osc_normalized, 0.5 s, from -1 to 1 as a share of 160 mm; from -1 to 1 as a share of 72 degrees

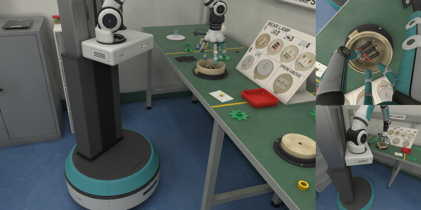R 447 347 889, 0 0 -100, 63 77 0, 50, tips 0 -33 146, 113 -37 129, 19 26 146, -19 27 147, -112 -37 129. Base. Camera 971 -931 1387, -48 71 -51, 82 57 2

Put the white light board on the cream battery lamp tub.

[0.005, -0.001, 0.031, 0.000, 0.000, 0.000, 0.35, 0.000, -0.009, 0.006, -0.001, 0.001, 0.006, 0.010, 0.012, 0.006, -0.006, 0.006, 0.002, 0.000, 0.000, 0.000, 0.000, 0.000, 0.000]
